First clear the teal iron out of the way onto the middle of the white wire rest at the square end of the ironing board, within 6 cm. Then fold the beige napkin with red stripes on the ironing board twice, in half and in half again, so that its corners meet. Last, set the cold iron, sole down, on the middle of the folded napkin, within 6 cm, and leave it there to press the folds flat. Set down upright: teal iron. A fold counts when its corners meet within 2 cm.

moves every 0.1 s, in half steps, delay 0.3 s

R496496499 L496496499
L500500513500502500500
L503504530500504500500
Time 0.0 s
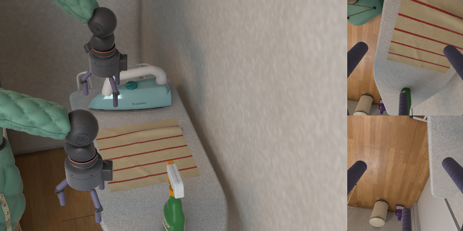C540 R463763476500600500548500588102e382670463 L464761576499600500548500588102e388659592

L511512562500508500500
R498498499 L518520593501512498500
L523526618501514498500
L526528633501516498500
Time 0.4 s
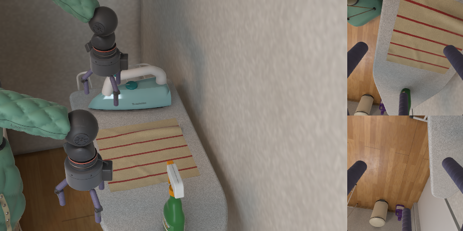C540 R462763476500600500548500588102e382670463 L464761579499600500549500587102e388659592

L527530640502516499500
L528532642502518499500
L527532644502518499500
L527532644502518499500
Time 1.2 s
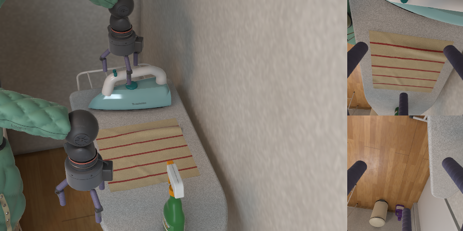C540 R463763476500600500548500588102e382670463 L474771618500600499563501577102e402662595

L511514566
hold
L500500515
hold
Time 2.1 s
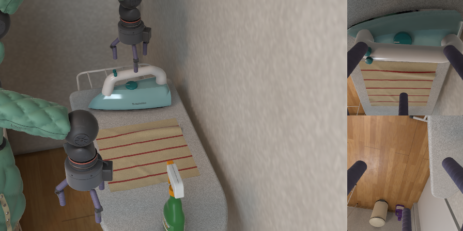C540 R462763476500600500548500588102e381670462 L478777640500600500570500572102e413669603

hold
L496492499
L496494499
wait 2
L492514498
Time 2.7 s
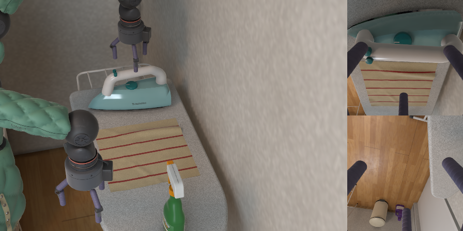C540 R463763476500600500548500588102e382670462 L478776640500600500570500572102e412669603

L490532497500502500500
L488554498
L490566499
L492566500
L494556498
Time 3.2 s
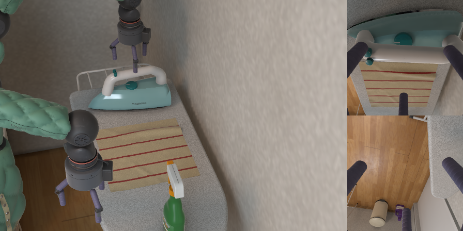C540 R462763476500600500548500588102e382670462 L478779640500600500570500571102e413670604

L496536499
L496518499
L496504499
L496498499500500500460
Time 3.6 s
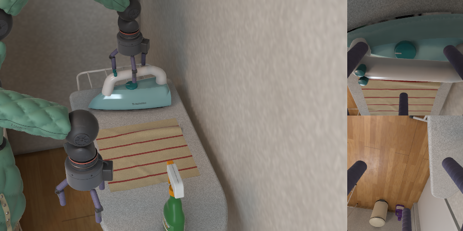C540 R463763476500600500548500588102e382670462 L477788640500600500571500571102e416673606

L496498499500500500460
L498496499500500500460
L498496499500500500460
L498496499500500500460
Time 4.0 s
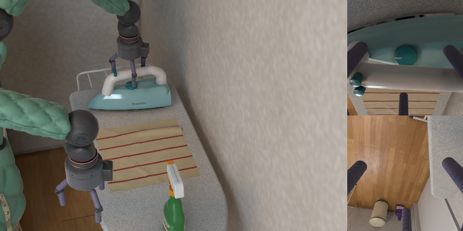C540 R462763476500600500548500588102e381670462 L477791640500600500571500571102e417674607

L498496499500500500460
L496496499500500500460
L495498496500500500490
L497498497500500500490
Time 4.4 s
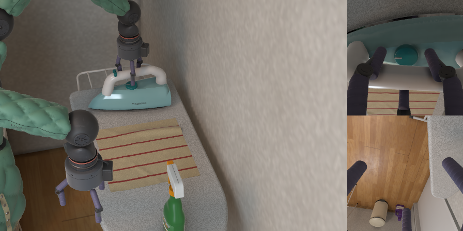C540 R463763476500600500548500588102e382670462 L477791640500600500571500571050e417674607

L497498497500500500490
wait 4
L496480499
L494462506
L485450535
L477442570
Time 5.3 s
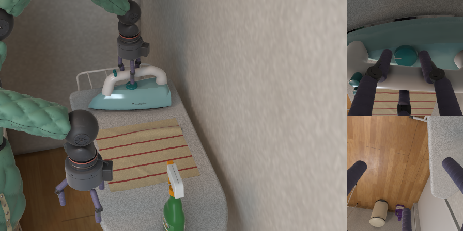C540 R463763476500600500548500588102e382670462 L477791640500600500570500571042e417674607

L467446603
L462462620
L461474630
L459484634
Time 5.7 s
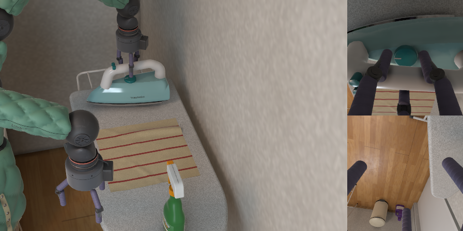C540 R463763476500600500548500588102e381670462 L475786646499600499570501571042e416673607

L456488633
L457492629502498499500
L463510608
L471530583
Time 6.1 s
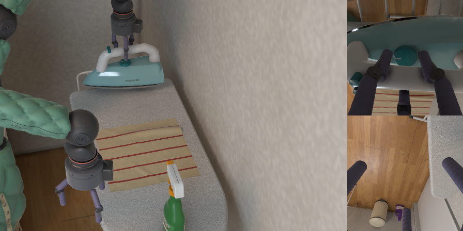C540 R463763476500600500548500588102e381670462 L469784666500600499570501571042e415676613

L481544549
L489544524
L494528506
hold
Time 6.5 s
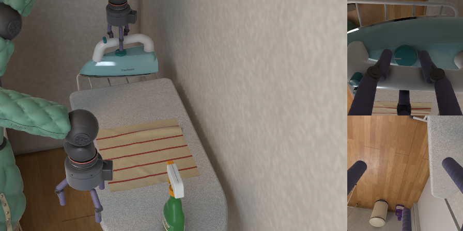C540 R462763476500600500548500588102e381670462 L464787683500600500570500572042e416683621

hold
hold
hold
L499492498
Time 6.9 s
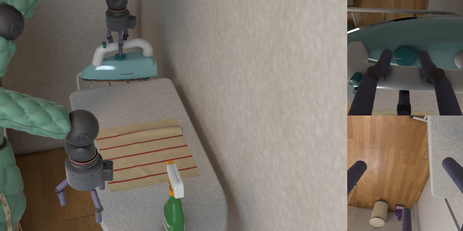C540 R463763476500600500548500588102e381670462 L464793685500600500570500572042e418687624

L499496498
L499500498
L496502499
L496502499
L496502499
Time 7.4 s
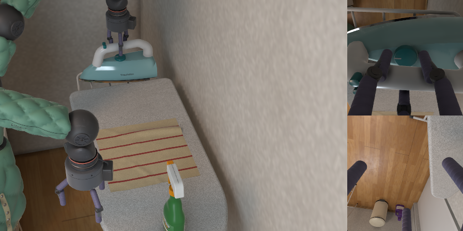C540 R463763476500600500548500588102e381670462 L464795685500600500570500572042e418687624

L496502499
L496508499498500499500
L498490499
hold
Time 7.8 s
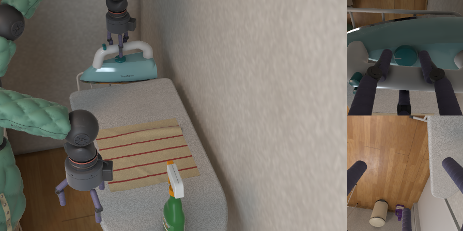C540 R462763476500600500548500588102e381670462 L464796685500600500570500572042e418688625

hold
hold
hold
hold
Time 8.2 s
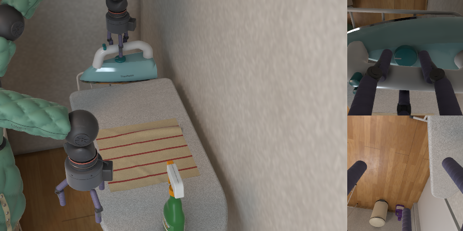C540 R463763476500600500548500588102e382670462 L464796685500600500570500572042e418688625

L496488499
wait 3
L497496497500500500540
L497496497500500500540
L497496497500500500540
L496496499500500500540
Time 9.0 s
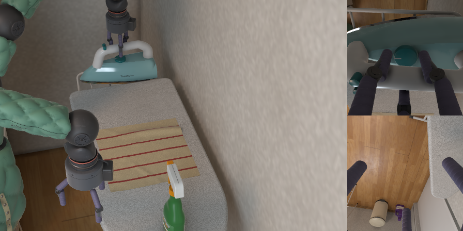C540 R463763476500600500548500588102e381670462 L464796685500600500570500572042e418688625

L496502499500500500536
hold
hold
hold
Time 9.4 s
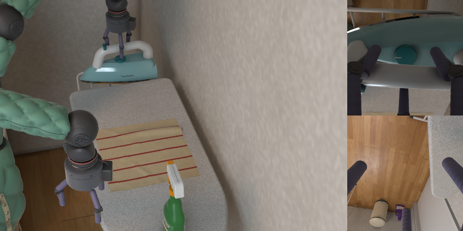C540 R462763476500600500548500588102e381670462 L464795685500600501570499572081e418688625

hold
hold
L498496499500500500504
L498482499
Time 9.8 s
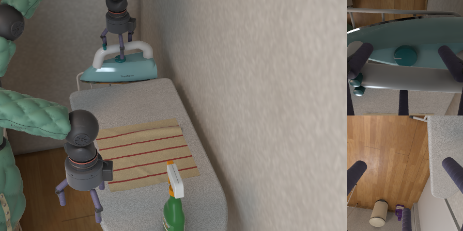C540 R463763476500600500548500588102e382670462 L464796685500600501570499572092e418688625

L497460497498500499505
L497432491498498499500
L498408480498494499495
L499420448500486500500
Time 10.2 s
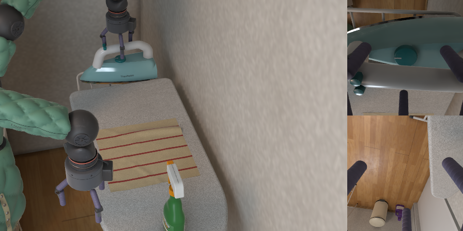C540 R463763476500600500548500588102e382670462 L464794685500600500570500572100e418687624

L503450409500474500488
L504488376500466500500
L506508357500460500484
L505516351498458499500
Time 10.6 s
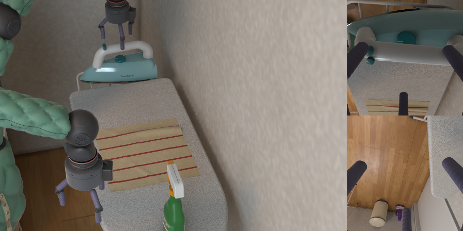C540 R462763476500600500548500588102e382670462 L464783681500600500567499575100e416682621

L506520349498456499493
L506520349498456499500
L506522349498458499493
L504520349498458499500
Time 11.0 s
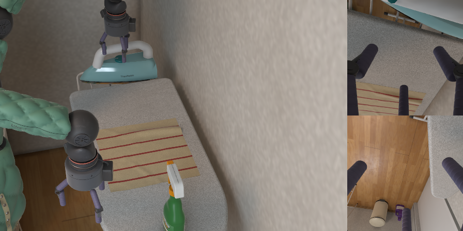C540 R463763476500600500548500588102e382670462 L465784659500600501549499587079e412674611

L504520349498458499493
L505520347498456499500
L507520347498456499493
L507522347498456499500
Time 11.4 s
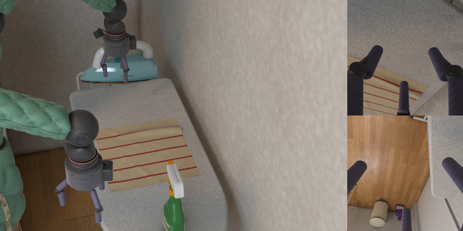C540 R463763476500600500548500588102e382670463 L466788636500600501528499596067e410669603

L506522349498456499493
L504522349498456499500
L504520349498456499493
L504520349498456499500
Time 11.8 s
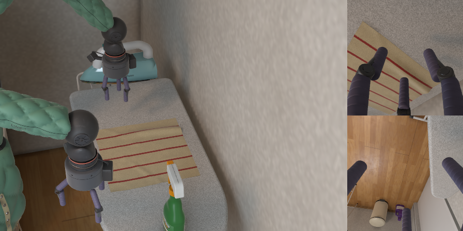C540 R462763476500600500548500588102e382670463 L468792612500600501505499600054e408667598

L506520349498456499493
L506520349498456499500
L507522347498456499495
L506524349498460499500
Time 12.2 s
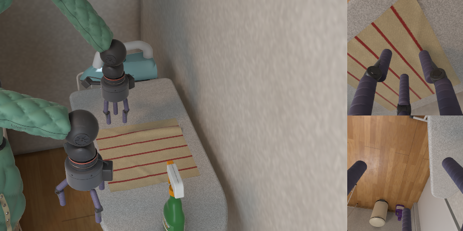C540 R463763476500600500548500588102e382670463 L469796589500600501482499598041e410668594

L507530354498462499500
L506538362498470499500
L505546372498478499500
L504548390498486499500
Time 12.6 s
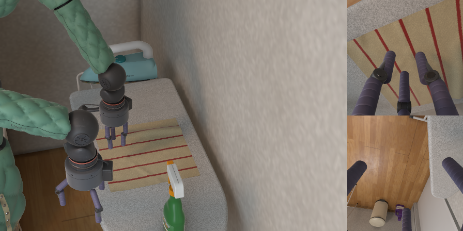C540 R463763476500600500548500588102e382670463 L470800566500600501460499592032e416671588

L503544413
L500530444
L499516468
hold
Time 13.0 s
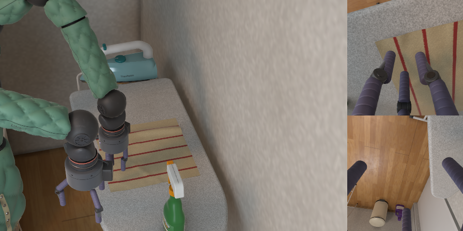C540 R463763476500600500548500588102e382670463 L471807546500600501450499586032e425677580

hold
hold
hold
L498498499
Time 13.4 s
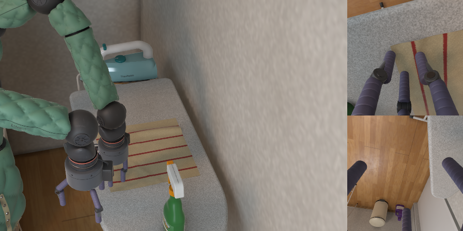C540 R462763476500600500548500588102e382670463 L471810541500600500449500586032e430680576

L498502499
L498506499
L499510498
L499512498
L497512497
L497512497
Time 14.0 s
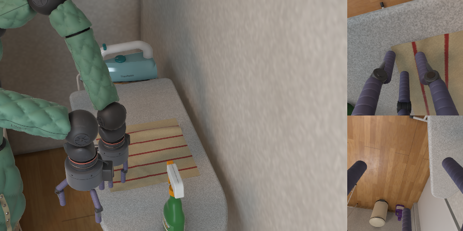C540 R462763476500600500548500588102e382670463 L471811541500600500449500586032e430680576

L496512499
L498512499
L498512499
L498512499
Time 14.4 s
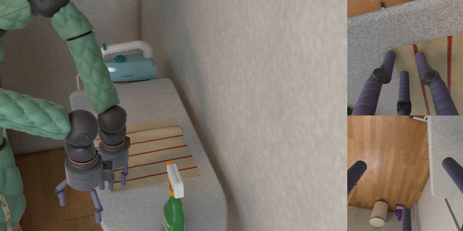C540 R463763476500600500548500588102e382670463 L471813541500600500449500586032e431682575

L498512499
L496512499
L496512499500500500497
L498496499500500500496
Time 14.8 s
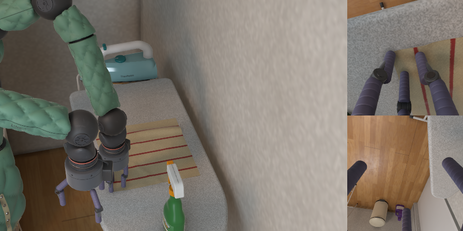C540 R463763476500600500548500588102e382670463 L471816541500600500449500586032e433684575

L498496499500500500508
hold
hold
hold
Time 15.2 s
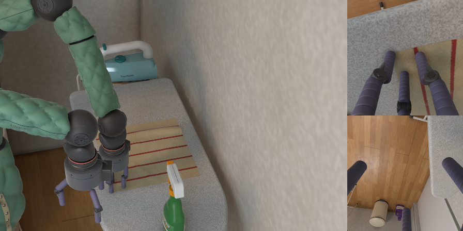C540 R462763476500600500548500588102e382670463 L471816541500600500449500586032e433684574

hold
L496500499
L496504501498498499490
L496504501498498499490
L496506501500500500490
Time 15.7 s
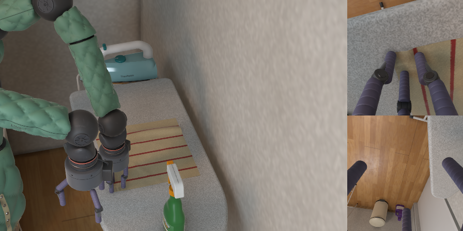C540 R462763476500600500548500588102e382670463 L471816541500600500449500586031e433684574

L496506499500500500500
L497506497500500500490
L497506497498500499490
L496506499498500499491
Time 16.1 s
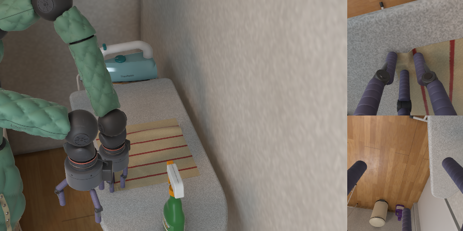C540 R462763476500600500548500588102e382670463 L471816541500600500449500586021e433684575

L496504499498500499494
hold
hold
hold
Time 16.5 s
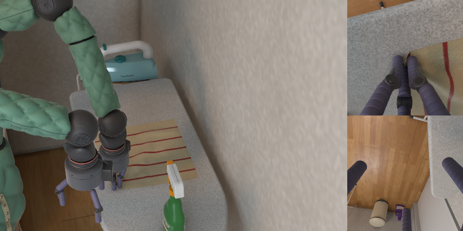C540 R462763476500600500548500588102e382670463 L471817541500600500448500586007e433684575

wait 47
L506494514496500499500
L516484530490500497500
L529472550485500495500
L536462567481500494490
L539458577477500493500
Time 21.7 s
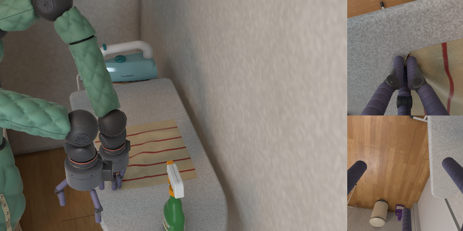C540 R462763476500600500548500588102e382670463 L471817541500600499448501586006e433684575

L539460585476500491500
L538466589474500490500
L535474592474500490500
L532480595474500490500
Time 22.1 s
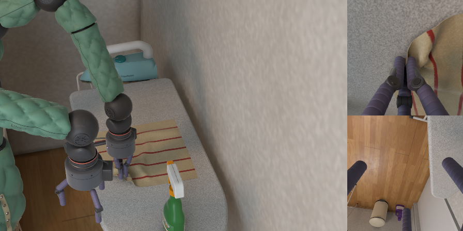C540 R463763476500600500548500588102e382670463 L477812550502599490449510585005e431681583

L525486595474500490500
L520488598474500490500
L514490598472500489500
L503494599471502491500
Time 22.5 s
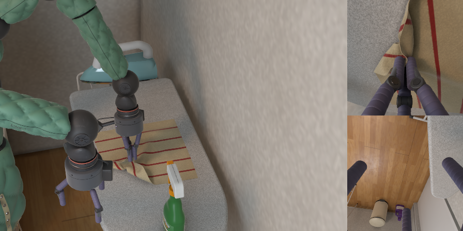C540 R462763476500600500548500588102e382670463 L482808564507597475449525582004e428678592

L493496598471502491500
L478498594472500489500
L463502589472500489500
L442506574474500490500
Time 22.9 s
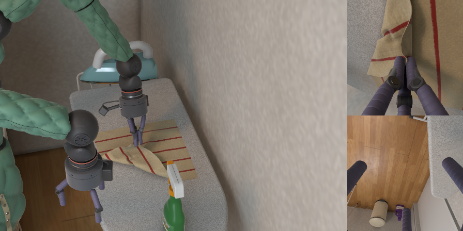C540 R463763476500600500548500588102e381670463 L485807579511591461450539577004e427681600

L427508561475500492500
L413512545477500493500
L405514530479500494500
L400520514481500494500
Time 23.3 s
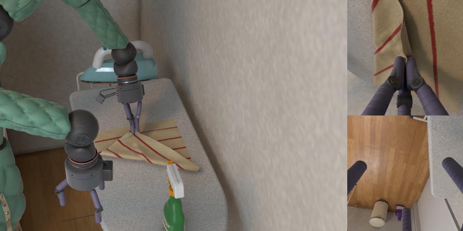C540 R463763476500600500548500588102e381670462 L480808595516583446453554569004e424686610

L401522501483500495500
L412522494487502496500
L427516493489502497500
L452510494
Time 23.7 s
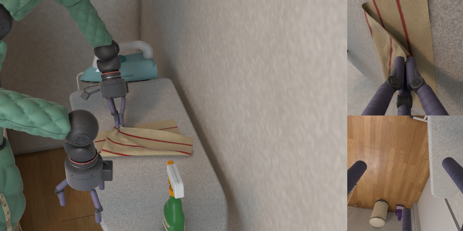C540 R462763476500600500548500588102e382670462 L468810600518576438455563563004e420687614

hold
hold
hold
hold
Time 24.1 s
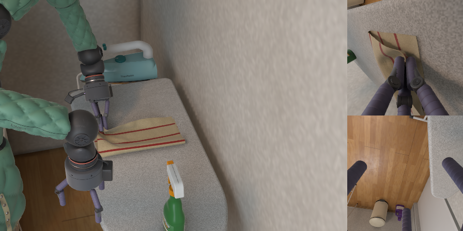C540 R462763476500600500548500588102e382670462 L456814599520571432456568559004e417690618

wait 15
L496492499500500500514
L496484499500500500518
L494474506
L493464515500500500523
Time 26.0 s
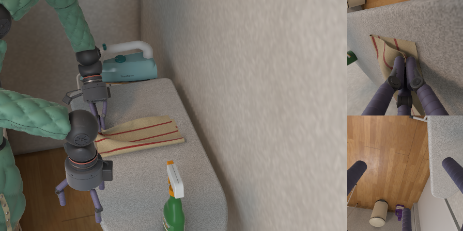C540 R463763476500600500548500588102e382670462 L455814599519571432456568558004e417690618

L491452524
L488444532500500500507
L488446532
L490452526
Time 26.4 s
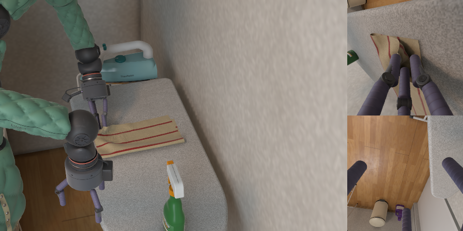C540 R463763476500600500548500588102e382670462 L454812600519571432456568558024e416688617

L492466519
hold
hold
hold
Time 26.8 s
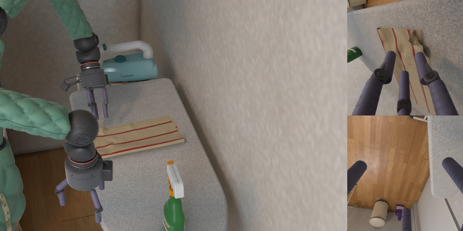C540 R462763476500600500548500588102e382670462 L453804604519571432456568558031e413683615

hold
L498500491508504500497
L501504484520506502494
L504506474532510504500
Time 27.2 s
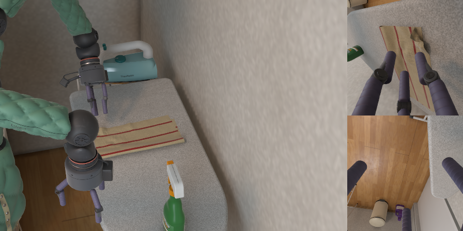C540 R463763476500600500548500588102e382670462 L453802606519571432456568558031e412682615

L505508468541512504500
L506510466546514506495
L506510466548516506494
L507510469548516506500
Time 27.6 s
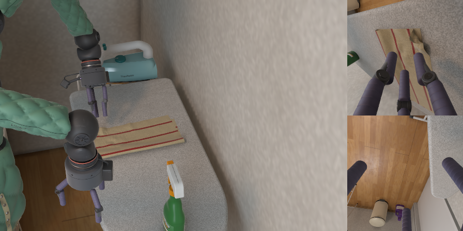C540 R463763476500600500548500588102e382670462 L453803603516578439457561567025e411680612

L508508467548516506497
L508508467548516506500
L508510467549514504500
L509520471547514504500
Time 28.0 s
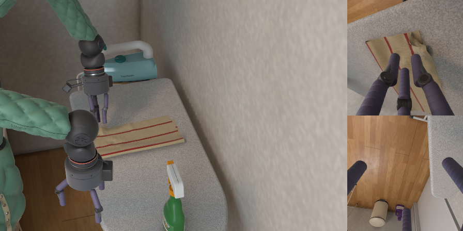C540 R462763476500600500548500588102e382670463 L454805598508591460462540583017e410674604

L507530477544514505500e518518474
L501536490536510505500
L494536500527508502500
L481530509516504501500
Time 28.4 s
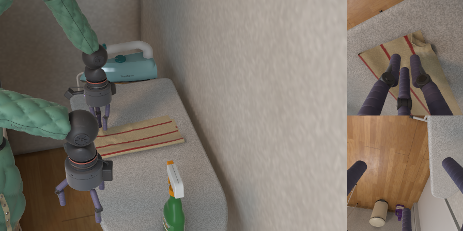C540 R462763476500600500548500588102e382670463 L455808593502599484468516594016e410672598

L473522515
L470514516
L468510515502500501500
L470506516
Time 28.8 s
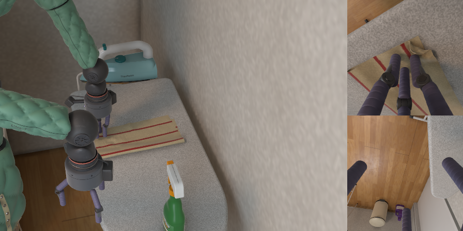C540 R463763476500600500548500588102e382670463 L454814593500600498472502596016e412676596

L473504515
L480502511500500500497
L486498504
L493482502
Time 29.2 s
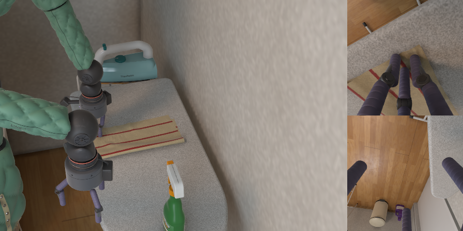C540 R462763476500600500548500588102e382670463 L450816596500600500472501596016e411676596

L500468500
L523456501
L546456499500500500506
L578466498
